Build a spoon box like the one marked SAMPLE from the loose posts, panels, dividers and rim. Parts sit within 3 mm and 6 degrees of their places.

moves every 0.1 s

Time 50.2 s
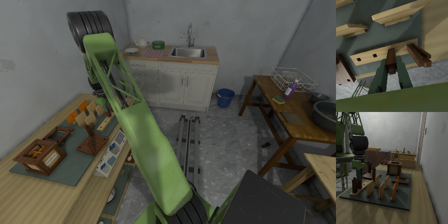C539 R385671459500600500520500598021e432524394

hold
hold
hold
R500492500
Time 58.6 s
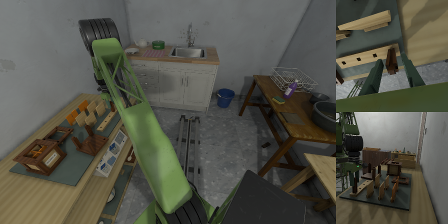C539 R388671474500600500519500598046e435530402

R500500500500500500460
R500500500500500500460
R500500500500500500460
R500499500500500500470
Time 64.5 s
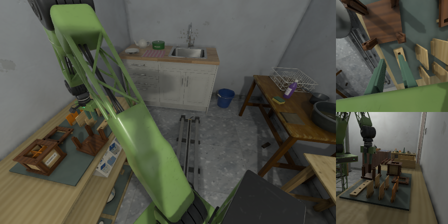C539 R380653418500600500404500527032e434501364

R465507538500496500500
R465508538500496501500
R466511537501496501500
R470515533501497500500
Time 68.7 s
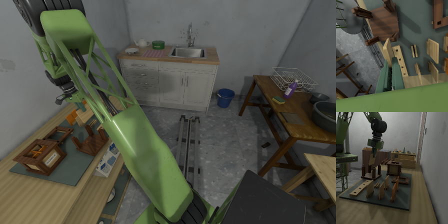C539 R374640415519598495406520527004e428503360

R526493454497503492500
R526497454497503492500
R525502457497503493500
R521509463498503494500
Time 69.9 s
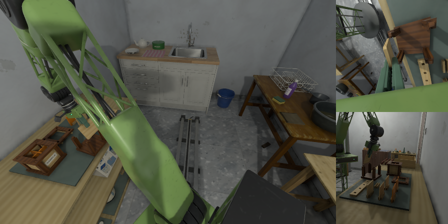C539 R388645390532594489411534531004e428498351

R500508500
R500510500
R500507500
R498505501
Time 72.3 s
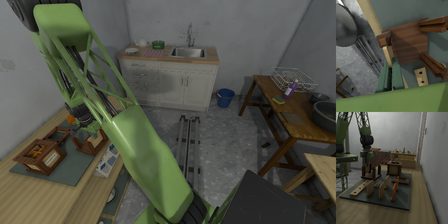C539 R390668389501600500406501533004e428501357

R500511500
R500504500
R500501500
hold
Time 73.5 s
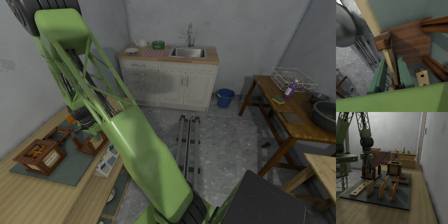C539 R390672389501600500406501533026e426503359

R500487500
R499473501
R497460503
R489460512500499500506
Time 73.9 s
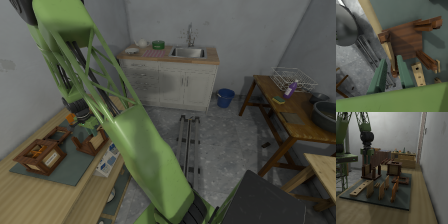C539 R389658390500600500406500533026e432496354

R477474525500498500500
R467490536500497500500
R463499540500497500500
R462502541500497500500
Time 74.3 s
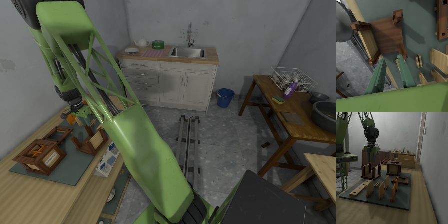C539 R375654406501600500404501529032e430499357

R463504541500497500500
R464504541500497501500
R463504541501497501500
R462506541501497500500
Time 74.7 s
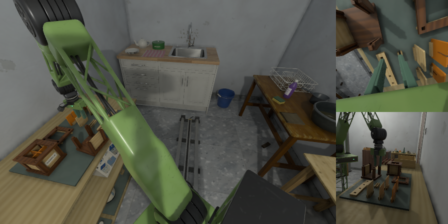C539 R359655424501600500403501524032e422510367

R463507540500497500500
R464510539500497501500
R466513537501498501500
R473516529501498501500
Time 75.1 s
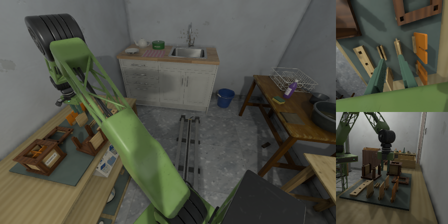C539 R344660440501600499402501520032e412525377

R483518519
R491514510
R496509504
R500504500
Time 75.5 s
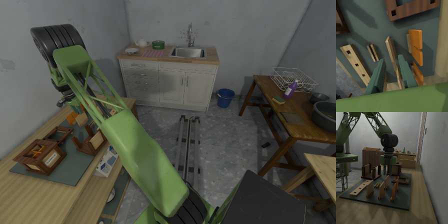C539 R340665444500600500402500520032e408533382

hold
hold
hold
R500506500
R500514500
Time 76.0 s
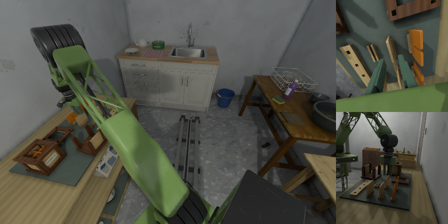C539 R340666444500600500402500520032e408533382

R500521500
R500523500
R499518500
R500512500
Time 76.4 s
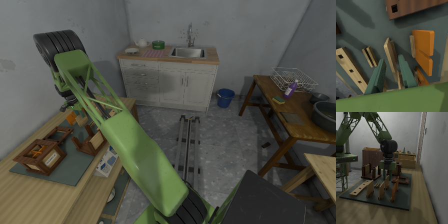C539 R340675444500600500402500520032e406538384

R500505500
hold
R500500500500500500468
hold
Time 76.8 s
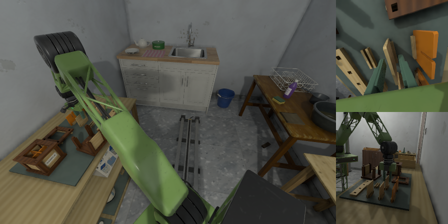C539 R340677444500600500402500520032e405539385

hold
hold
hold
hold
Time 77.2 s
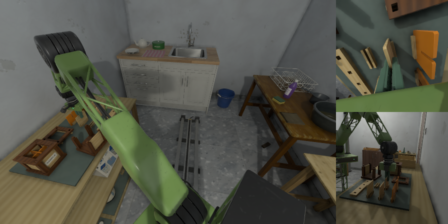C539 R340677444500600500402500520005e405539385

hold
hold
R500492500
R500483499
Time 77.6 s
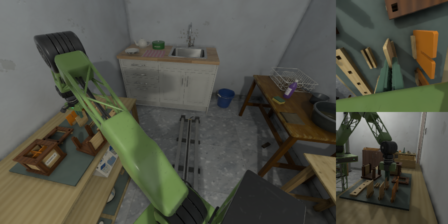C539 R340676444500600500402500520004e406538384

R503471494500500499500
R506464487500501497500
R512461477499502494500
R517466468498503492500
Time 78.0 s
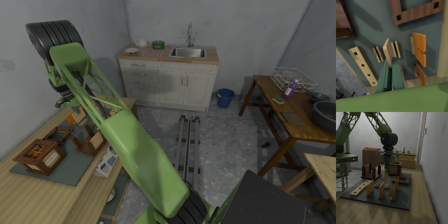C539 R342663440503600500402503521004e409528378

R520471463497504491500
R522473460497504490500
R522476458497504490500
R522477458497504490500
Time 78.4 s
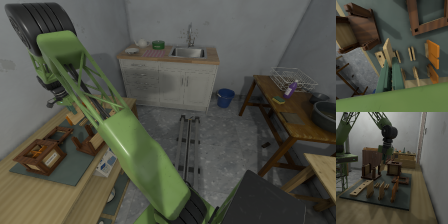C539 R352649421517598496405518527004e413517366

R522478458497504490500
R522481457496504490500
R520489460497503492500
R517498467498502494500
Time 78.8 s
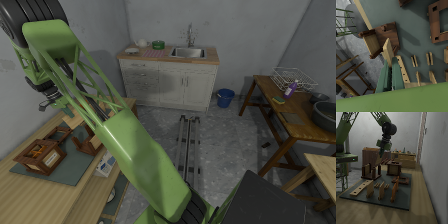C539 R361641403529595491410531531004e416509356

R510507480498501496500
R503513494
R500511500
R500505500
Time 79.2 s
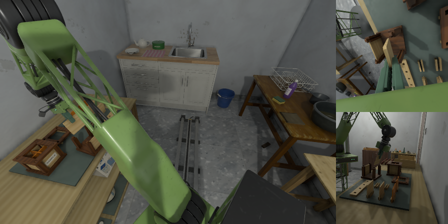C539 R364645398533594488411535531004e414509355

hold
R500501500
hold
hold
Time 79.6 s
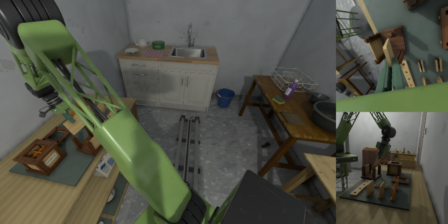C539 R364645398532594489411534531004e414509356

R499504500
R499508500
R500509500
R500507500
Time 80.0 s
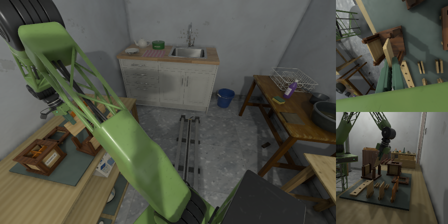C539 R364648398532594489411534531004e413511356

R498505501
R497504501
R497503501
R497503501501500502500
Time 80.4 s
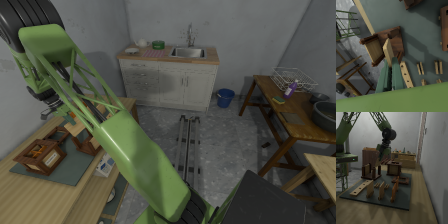C539 R362650399532594489411534531004e412512357

R500503500502500507500
R504501499504500512500
R506500498505500514500
R506502498505500515500
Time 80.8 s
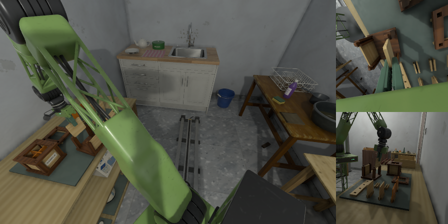C539 R364651398515599495407516532004e418506355

R506504498505500515500
R506505498505501513500
R503503499503500508500
hold
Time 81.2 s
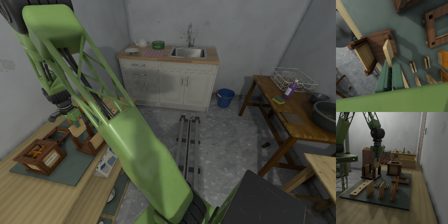C539 R366653398500600500406500533004e425500353

R500500500
hold
R500501500
R500507500
R500515500
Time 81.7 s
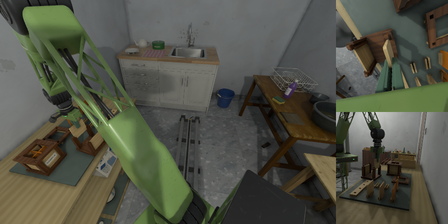C539 R366654398500600500406500533004e424501353

R500525500
R500531500
R499531500
R500527500
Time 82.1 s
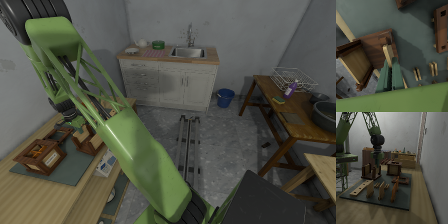C539 R366668397500600500406500533004e418508358

R500519500
R500511500
R500504500
R500501500
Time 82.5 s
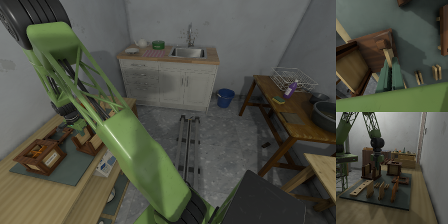C539 R366672398500600500405500533004e415511360

hold
hold
R500500500500500500520
hold
hold
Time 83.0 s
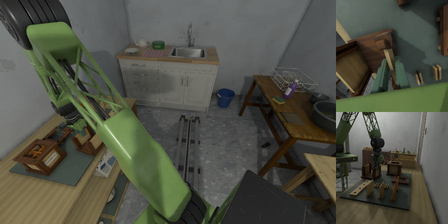C539 R366672398500600500405500533023e415511360

hold
hold
hold
R500495500
R500487500
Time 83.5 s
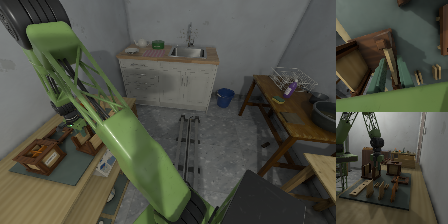C539 R366671398500600500405500533026e416511360

R500473501
R500459504
R500460516500500500506
R500474535500499500500
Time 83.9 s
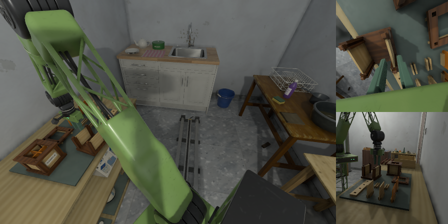C539 R365656401499600500405499533027e423503356

R499490550500497500500
R499498554500497500500
R499502555500497500500
R499505556500497500500
